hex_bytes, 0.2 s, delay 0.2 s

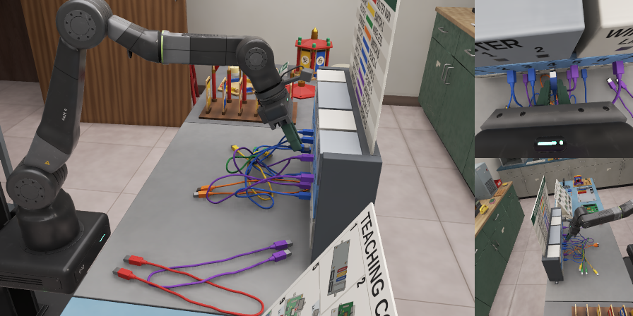R 137 448 886, 45 89 -7, -15 0 -99, 13. Base. Camera 591, 0 48 88, 100 0 0

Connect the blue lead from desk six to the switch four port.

82F7FB821800800800FFF800800800
